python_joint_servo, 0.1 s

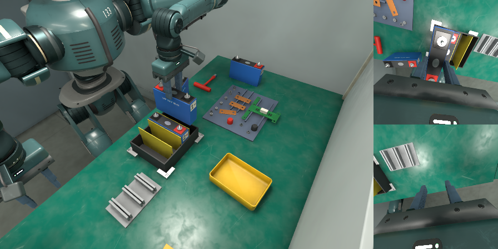R joints 102 75 -90 110 -84 99 -150, 401 -372 991, 0 0 -100, 8 -100 0, 46. L joints 104 26 -91 106 -76 92 -95, 399 54 1005, -1 0 -100, 8 -100 0, 39. Torso joints 356. Base. Camera 791 -312 1425, -47 49 -73, 76 65 -4
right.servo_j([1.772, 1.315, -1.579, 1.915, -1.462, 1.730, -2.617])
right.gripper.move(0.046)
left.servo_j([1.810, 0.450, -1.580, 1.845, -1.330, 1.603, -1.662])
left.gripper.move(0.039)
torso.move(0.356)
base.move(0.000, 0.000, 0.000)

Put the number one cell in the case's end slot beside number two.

right.servo_j([1.772, 1.317, -1.579, 1.918, -1.463, 1.730, -2.616])
left.servo_j([1.782, 0.455, -1.598, 1.873, -1.372, 1.574, -1.653])
left.gripper.move(0.029)
